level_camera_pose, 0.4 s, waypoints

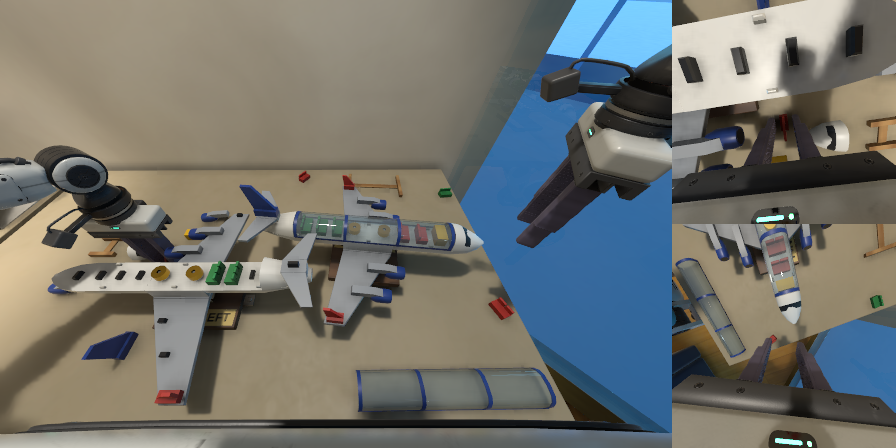R 312 274 235, 0 100 0, 49 0 87, 45. L -398 460 285, 0 100 0, -100 0 0, 31. Base. Head 0 49. Camera 475, 0 75 66, 100 0 0
R578569309500600500549500587045 L400615321500600500400500500031 B500500500 E500500

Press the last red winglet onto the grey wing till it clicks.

L400615321500600500400500500000
